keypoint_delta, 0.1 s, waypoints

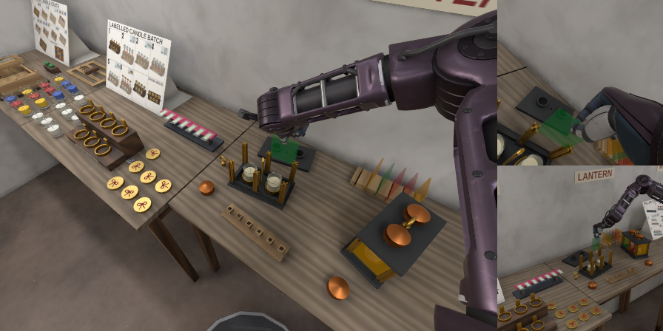R 100 404 432, 5 99 10, 56 -11 82, 0, tips 13 34 104, 14 45 105, 6 38 54, -8 35 48, -18 35 44. Base. Head 4 50. Camera 591, 0 76 64, 100 0 0

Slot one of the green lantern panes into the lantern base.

R500541500t501508497i502493497m500500500r500500500l500499500 B500500500 E499500
